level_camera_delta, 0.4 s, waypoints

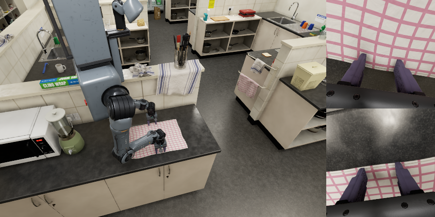R -28 1226 808, 0 100 0, -96 0 -26, 56. L -109 1226 1109, 0 100 0, -96 0 -26, 56. Base. Camera 2139, 0 68 73, 100 0 0

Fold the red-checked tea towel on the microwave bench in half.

R499504499500500500499 L498503499500500500503 B500500500
